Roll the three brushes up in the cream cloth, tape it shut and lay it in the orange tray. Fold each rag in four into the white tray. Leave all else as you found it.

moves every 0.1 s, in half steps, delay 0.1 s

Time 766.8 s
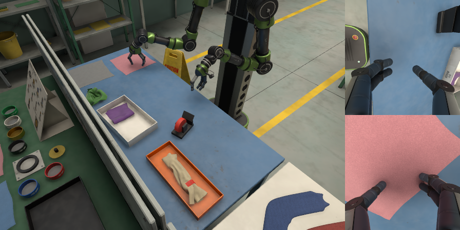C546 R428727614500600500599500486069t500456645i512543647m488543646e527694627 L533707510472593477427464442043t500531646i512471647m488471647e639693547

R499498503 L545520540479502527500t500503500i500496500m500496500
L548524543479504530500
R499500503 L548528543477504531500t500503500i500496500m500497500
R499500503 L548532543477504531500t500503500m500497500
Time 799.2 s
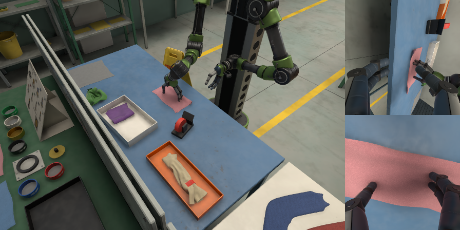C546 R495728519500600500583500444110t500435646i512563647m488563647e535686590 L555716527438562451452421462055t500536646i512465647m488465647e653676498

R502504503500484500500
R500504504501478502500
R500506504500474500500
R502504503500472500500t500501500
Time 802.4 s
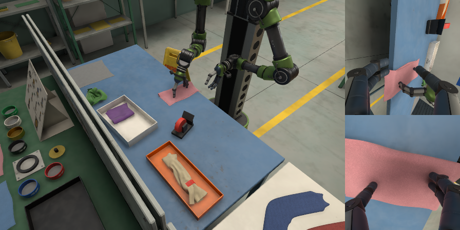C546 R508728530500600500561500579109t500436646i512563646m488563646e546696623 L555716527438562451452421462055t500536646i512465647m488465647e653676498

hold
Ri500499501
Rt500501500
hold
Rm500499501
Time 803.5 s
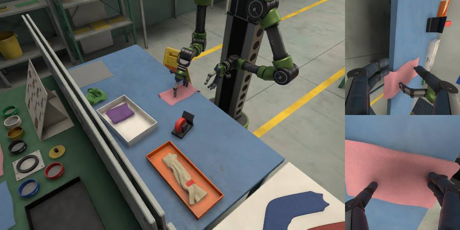C546 R509726531499600499557502582107t500437646i512562647m488561647e546696624 L554716528436561453452421462055t500537646i512465647m488465647e653676498

R513462527482510509500t500501500i500498500m500499500 L492512517502510506500
R516466533479512511500t500503500i500497500m500497500 L492510514502510506500
R519470538477514512500t500507500i500494500m500493500 L492510514502508506500i500499500m500499500
R521474541475516513500t500502500i500498500m500497500 L494508513502506506500
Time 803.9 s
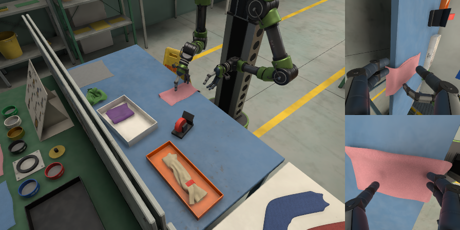C546 R511720535493599488562513578100t500441646i512558647m488559647e549696632 L553718531431559458453419465056t500537646i512464647m488464646e652676497

R520478542474516514500t500504500i500497500m500498500 L494508513502506506500
R521480541474516514500t500499500 L493508511500506504500
R521484541474514514500t500502500i500496500m500496500 L493510511500506504500t500501500m500499500
R523488540473512517500 L491510513500506504500
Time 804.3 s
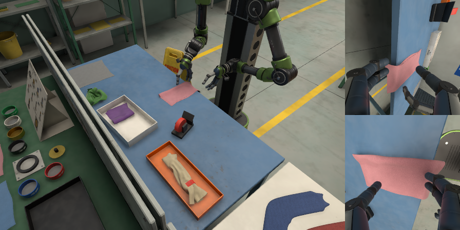C546 R514716542483595475567530568092t500445646i512554647m488556647e552695646 L552720533428557461454418466057t500537646i512464647m488464646e651676497

R525496539473510517500t500504500i500496500 L491512513502506506500
R526504538473506517500i500497500m500496500 L490512514500506507500
R530510536471504518500t500504500i500496500m500496500 L490512514t500501500i500499500
R531518535472502520500t500504500i500496500 L490512514500506504500
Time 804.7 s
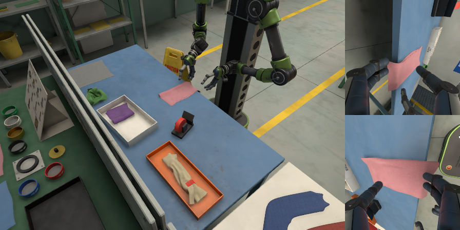C546 R518715548473588461567546558085t500449646i512550647m488551647e551691663 L550722535425554463456416467058t500538646i512464647m488463646e650677498

R530522533473500522500i500496500m500496500 L488514515500506504500
R530526533473498522500t500504500i500496500m500496500 L488514515502506506500
R531528530473498522500t500504500i500495500m500496500 L486516516502506506500i500499500m500499500
R530532528473498522500t500504500i500495500m500496500 L486516516502506506500
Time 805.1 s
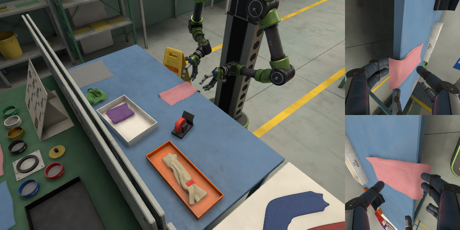C546 R523719554462577448560563550076t500453646i512546647m488547647e543685675 L548724537422552466458415468059t500539645i512463646m488463646e650678499

R528534525473498522500t500504500i500495500m500496500 L485518514500506504500
R524540523474498523500t500504500i500496500m500495500 L486520516500504504500
R522542519474498523500t500504500i500496500 L485522517499504503500
R519544514479500523500t500501500i500499500m500499500 L485522517499502503500
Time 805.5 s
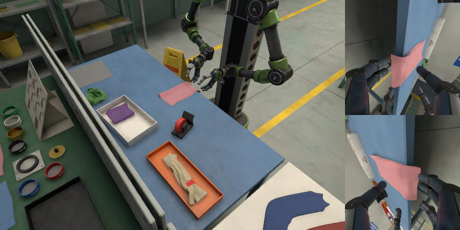C546 R527725558454562437550577539067t500457646i512541647m488542647e529682677 L545727540419550468459414469059t500539645i512462646m488463646e649680502

R514540510482500521500t500506499i500495499m500496499 L487520513499502503500
R510532505488500515500t500501500i500499500m500499500 L489516509
R506520506492500510500t500508498i500494499m500494499 L494510506
R504510502t500499500i500501500m500499500
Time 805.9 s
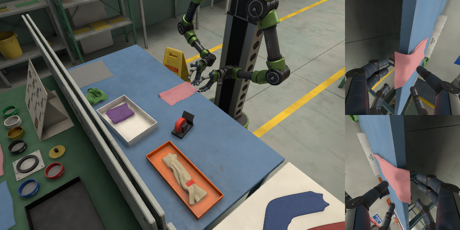C546 R529731559448550431541586531060t500461646i512538646m488539647e523684670 L543731542418549469460414470059t500539645i512462646m488463646e647683505

Rt500499500i500501500m500499500
hold
hold
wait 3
R500502500 L502500499
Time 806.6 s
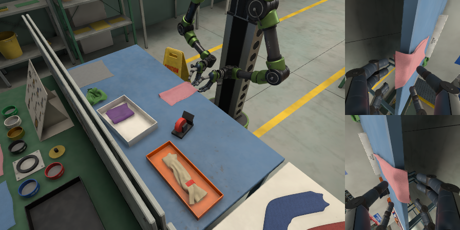C546 R530732559447548430540587530060t500461645i512538646m488538647e523685669 L542731542418549469460414470059t500539645i512462646m488463646e647683506

hold
hold
hold
R499500498 L499502498
R495502496 L495504496
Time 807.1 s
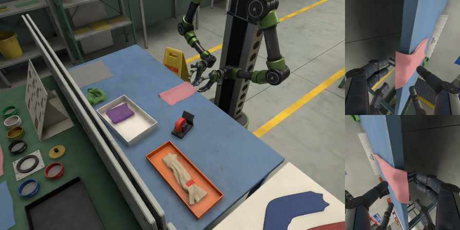C546 R530732559447549430540587530060t500461645i512538646m488538647e523685669 L543731542418549469460414470059t500539645i512462646m488463646e647683506

R491508494 L491510494498500501500
R486512490 L486514490
R481512486 L481518486
R478512483 L475516483
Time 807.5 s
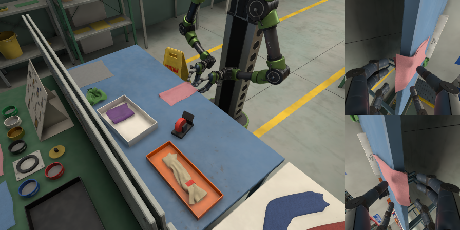C546 R528733558447548430540587530060t500461645i512538646m488538647e526685670 L541733541418548469460413470059t500539645i512462646m488463646e648683508

R474508481 L473512479
R474504481t500501500i500499500m500499500 L473506479
R477502482 L476502480
R480500484t500503500i500497500m500497500 L480498484t500497500i500503500m500503500
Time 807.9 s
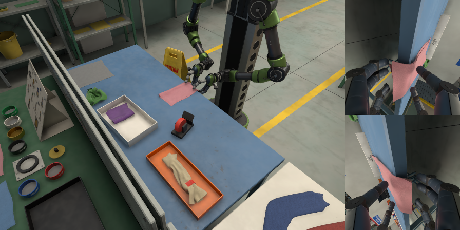C546 R523735555447549430540587530060t500461645i512538646m488538647e532686671 L536735537418548469460413470059t500539645i512462646m488463646e652684516

R487496491t500505500i500497500m500497500 L487496491t500495500
R497494499t500503500i500497500m500497500 L497494499t500497500
R505492504t500503500 L505494504t500497500i500502500m500502500
R509494506t500508498i500493499m500493499 L509494506t500492498i500507499m500507499
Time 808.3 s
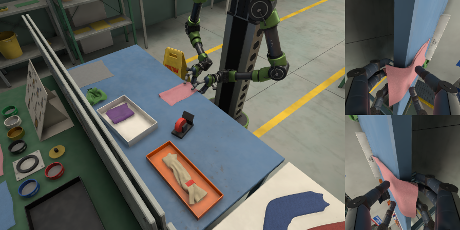C546 R522734553447549430540587530053t500465645i512535646m488535647e536686672 L534734536418548469460413470053t500535646i512465646m488465646e654685520

R510494508t500505500i500495500m500495500 L510494508t500495500i500505500m500505500
R510496508t500505500i500495500m500495500 L510494508t500495500i500505500m500505500
R509494506t500503501i500496501m500496501 L509494506t500498501i500504501m500504501
R508494505t500502500i500498500m500498500 L508494505t500498500i500502500m500502500
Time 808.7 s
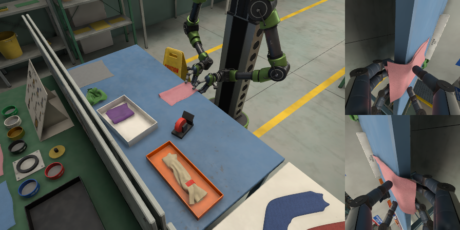C546 R523734554447549430540587530042t500471645i512530646m488530646e534686672 L536733537418548469460413470042t500529645i512470646m488470646e653684517

R508494505t500508498i500494499m500494499 L508494505t500492498i500506499m500506499
R507496503t500505500i500495500m500495500 Lt500495500i500505500m500505500
R505496504 L505496504
R502496503t500502501i500496500m500496500 L504496502t500498501i500504500m500504500
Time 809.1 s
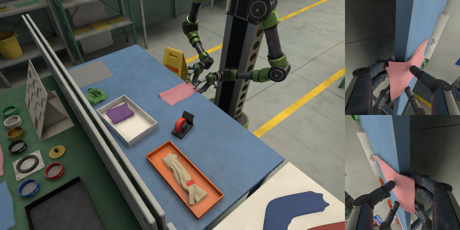C546 R524733555447549430540587530031t500477644i512525646m488524646e532685672 L537733538418548469460413470031t500523645i512475646m488475646e653684515

R502494503t500503501i500496500m500495500 L504494502t500496500i500505500m500504500
R504494502t500504500i500495500m500495500 L504494502t500496500m500505500
R504496502t500504500m500495500 Lt500496500i500504500
R504496502t500505500i500496500m500495500 L502496503t500496500i500504500m500504500
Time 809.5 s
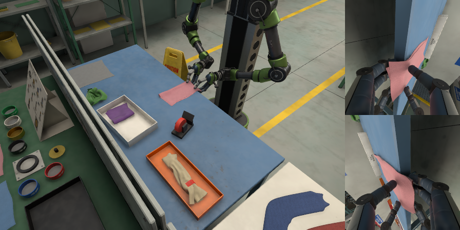C546 R525732556447549430540587530023t500480645i512520646m488520647e531685672 L537732538418548469460413470023t500520645i512480646m488480646e653684514

R504496502t500505500i500495500m500495500 L502496503t500496500i500504500m500505500
R505494504t500505500m500495500 L505496504t500496500i500504500
Rt500505500i500496500m500495500 L504496502t500496500i500504500m500504500
R504496502t500505500i500495500m500495500 L504496502t500496500i500504500m500505500
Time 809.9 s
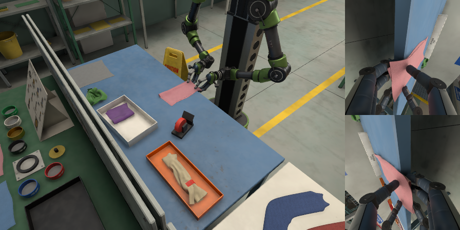C546 R525731556447548430540587530012t500485645i512515646m488514647e530685672 L538731538418548469460413470014t500516645i512484646m488485646e652683513

R504496502t500505500m500495500 L504496502t500496500i500504500
Rt500505500i500495500m500495500 L504496502t500496500i500504500m500505500
Rt500505500i500495500m500495500 Lt500496500i500505500m500505500
R501498502t500505500i500495500m500495500 Lt500496500m500505500
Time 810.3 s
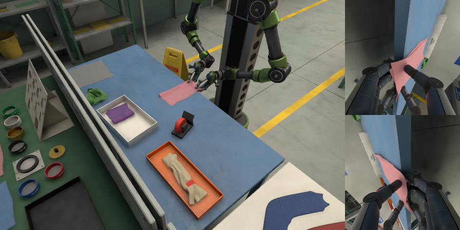C546 R526731556447548430540587530002t500490646i512511647m488509647e529685672 L538731539418548469460413470005t500511645i512489646m488489647e652683512

Rt500506500i500495500m500494500 Lt500496500i500505500m500505500
Rt500502499i500495500m500493499 Lt500496500i500505500m500505500
Ri500494500m500492499 L501498502t500495500i500505500m500505500
Ri500493499 Lt500494500i500506500m500506500
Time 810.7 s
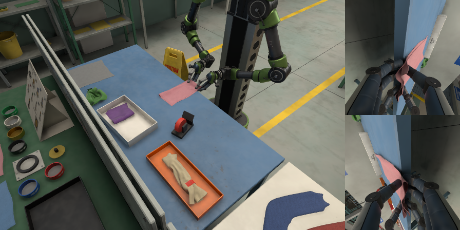C546 R526730556447548430540587530000t500491647i512508648m488508648e529685672 L538731539418548469460413470000t500509646i512492647m488493647e652683512

Rt500506498i500497499m500495498 Lt500498499i500507499m500507499
Rt500514494i500492496m500491495 Lt500493497i500505498m500507497
Rt500520491i500488494m500487493 Lt500485493i500511495m500512494
Rt500522489i500485492m500484492 Lt500479490i500514493m500516492
Lt500478489i500516492m500517492
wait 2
R500496500502500499500 L499496498501500497500
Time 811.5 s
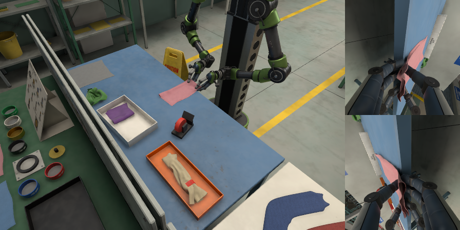C546 R526730556447548430540587530000t500490647i512505647m488505648e529685672 L539730539418548469460413470000t500508647i512495648m488495648e652683512

R499492498504500495500 L498490497502500496500
R495482496506500491500 L496482493506498491500
R492474491510500486500 L492472491510498486500t500483492i500513494m500514494
R487466487513498483500t500520491i500487494m500485493 L487466487514498481500t500487494i500510495m500511495
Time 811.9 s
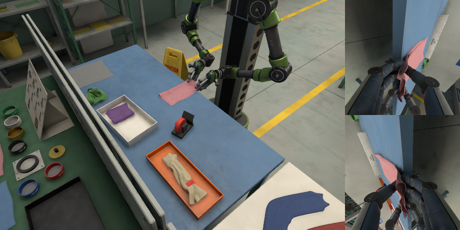C546 R526729556449552432543585532000t500491646i512506647m488505648e529684673 L538729539420552470457415468000t500507647i512494648m488495648e653683512

R482462483515498479500t500517492i500489495m500487494 L482462483515500479500t500491497i500508497m500508497
R478462483517500475500t500518491i500488494m500486493 L478462481518500477500t500490496i500508497m500509496
R477462482519500474500 L478462481518500477500t500489495i500509496m500510496
R474464478519500474500t500519491i500487494m500485493 L476462480520500476500t500488495
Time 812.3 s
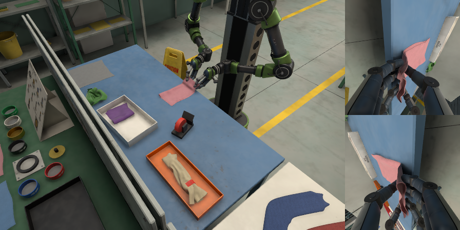C546 R523724554455563436551576539000t500491646i512506647m488505648e536683677 L536724536427563474449424461000t500508647i512494648m488494648e660681519

R471464476519498474500t500520490i500486493m500484492 L472464478519500474500t500487494i500510495m500511495
R467466474519500474500 L468466475519500474500i500511495m500512494
R466466472517500475500 L467468474519500474500t500486493m500513494
R466470472519500474500 L467470474520500476500t500485493i500512495
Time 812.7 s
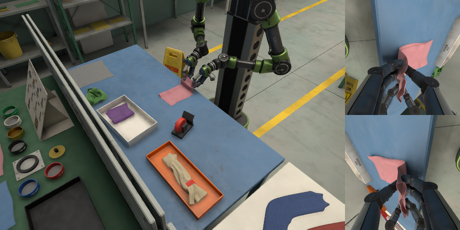C546 R518718549468577446563560548000t500491646i512505647m488506648e548685675 L531718532439577483437439452000t500507647i512494648m488494648e661684532

R466472472519500474500 L467472474520500476500t500484492i500513494m500514494
R467476474519498474500 L468476475519502474500t500483492
R467480474519498474500 L468480475521502473500t500483491i500514493m500515493
R467484474519498474500 L467484478521502473500t500482491i500515493m500516493
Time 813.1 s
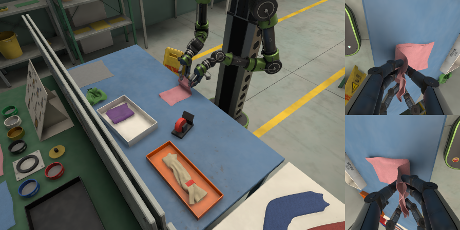C546 R513714545480587455572544554000t500491646i512505647m488505648e555690663 L525714528451587492429455445000t500507647i512494648m488494648e651689542

R467486474521500473500 L466486476521500473500t500481490m500517492
R468488475521500473500t500518491i500488494m500486493 L468488475519500474500t500482491m500516493
R468490475521500473500t500516492i500489495m500487494 L468490475519500474500t500484492i500513494m500514493
R467492474519498474500t500511495i500493497m500491496 L468492475521500473500t500489495i500509496m500510496
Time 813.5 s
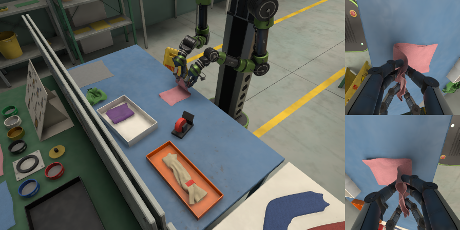C546 R507712540495594465577526558000t500491646i512505647m488505648e554695646 L520712524465594504424474441000t500507647i512494648m488494648e635694546

R467494474519498474500t500512495m500490496 L468492475521500473500
R465496475520500476500m500491496 L468496475521500473500
R465498475522500474500t500512495 L468500475519500474500t500488494i500510496m500511495
R465500475522500474500 L467502474519500474500t500488495i500509496
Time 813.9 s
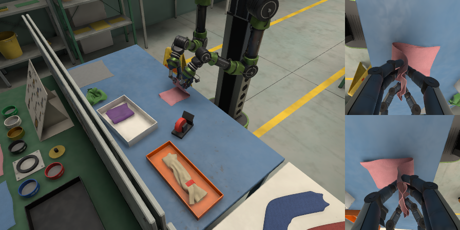C546 R501711536510597477579507561000t500491646i512506647m488506648e548696630 L514711520480597516421494439000t500507647i512494648m488494648e616696543

R466504472521500473500 L467504474519500474500
R466506472519500474500 L466506472519500474500
R464510473519500474500 L467508474519500474500
R464512473520500476500 L466512472519500474500
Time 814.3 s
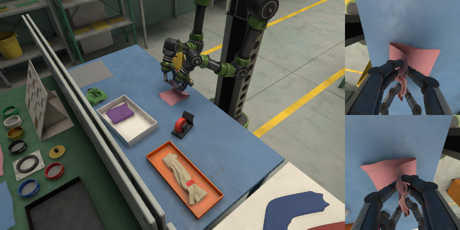C546 R496713531525596489578486561000t500491646i512506647m488506648e539695615 L509712515495596527421513439000t500507647i512494648m488494648e600695537

R464516473520500476500 L466516472519500474500
R463518471518500477500 L466520472518500477500
R463522471517500478500 L466524472517500478500
R466526472515500479500i500492497m500490496 L468526473515500479500t500487494i500511495m500512495
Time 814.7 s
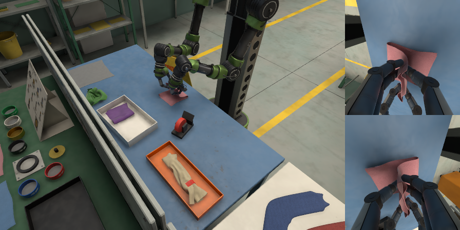C546 R490716526539592500575468558000t500491646i512506647m488506648e529690604 L503716510510592538425532442000t500507647i512494648m488494648e586691531

R467530474516500480500 L470528474515500479500t500485493i500512495m500513494
R471530476513500483500t500514494i500491496m500489495 L473528477513498483500t500483492i500513494m500514493
R476526480510500486500t500516493i500489495m500487494 L477528479510498486500t500482491i500514493m500516493
R481520486506500491500t500517492i500488495m500486494 L483522485508498490500t500480490i500516493m500517492
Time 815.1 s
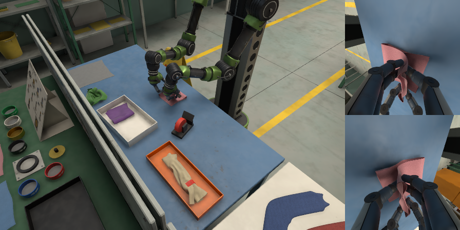C546 R484721522550586508570454555000t500491646i512506647m488506648e521685595 L498721506521586546430546446000t500507647i512494648m488494648e576686525

R487514491504500495500t500519491i500487494m500485493 L489514490t500480489i500516492
Rt500517492i500488495m500486494
R497502499502500499500t500512495i500492497m500490496 L499502498500500500500t500485492i500512494m500514494
R501498502t500511495i500493497 Lt500489495i500509496m500510496
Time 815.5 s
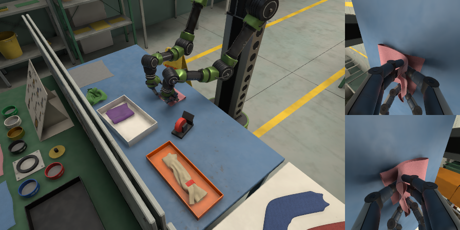C546 R482723520553584511568450553000t500491646i512506647m488506648e517682591 L496723504523584549432550447000t500507646i512494648m488494648e572684523

R501498502
Rm500490496
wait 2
R500498500 L500498500
R496498498 L499498498
R495498496t500508497i500496498m500494497 L496498498t500492496i500505497m500507496
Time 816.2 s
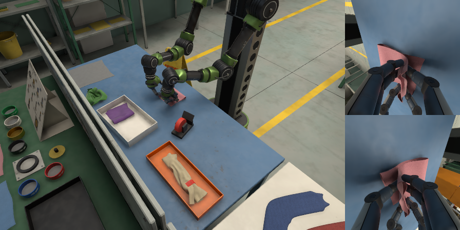C546 R482723520553584511568450553000t500491646i512506647m488506648e517682591 L496723504523584549432550447000t500507647i512494648m488494648e572684522

R496498498t500503498i500499499m500499498 L496496498t500497498i500502498m500502498
R497496499t500494499i500508500m500508499 Lt500507499i500492499m500492498
Rt500499499i500502500m500502499 Lt500502499i500498499m500498499
R500494500t500490499i500511499m500511499 L503494501t500510499i500490499m500490499
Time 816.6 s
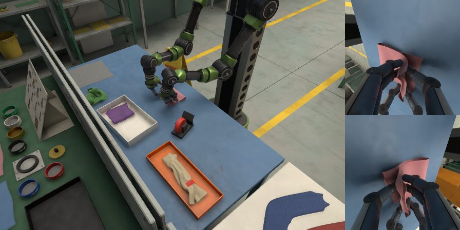C546 R481723519553584511568450553000t500490646i512508647m488508647e516681590 L495723503523584549432550447000t500508646i512493647m488493647e571683522

R500492500t500497500i500504500m500504500 L500492500t500504500i500496500m500496500
R499492498t500491500i500510500m500510500 Lt500510500i500490500m500490500
R496492498t500497500i500504500m500504500 L497492499t500504500i500496500m500496500
R493492497t500492500i500508500m500508500 L495492496t500509500i500491500m500491500
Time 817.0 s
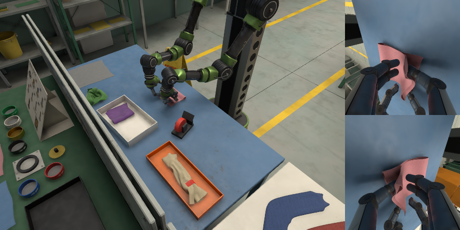C546 R481722519553584511568450553017t500482645i512517647m488517647e516681590 L495722503523584549432550447017t500518645i512484646m488484647e571683522

R490490495t500497500i500503500m500503500 L492490491t500503500i500496500m500496500
R485488491t500493500i500507500m500507500 L488488484t500507500i500492500m500492500
R478486488t500495500 L483486480
R474480486 L480480475
